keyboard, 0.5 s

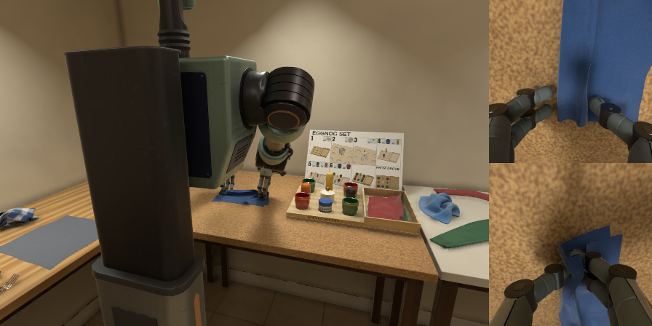R 74 479 1170, -16 99 2, -39 -4 -92, 0, tips 0 -5 146, 12 7 148, -12 9 148. L -93 482 1242, 2 100 5, -30 5 -95, 42, tips 0 30 146, 12 -29 147, -12 -28 146. Base. Camera 510, -1 28 96, 100 2 0

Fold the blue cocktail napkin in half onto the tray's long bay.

L> d1 f6 w3
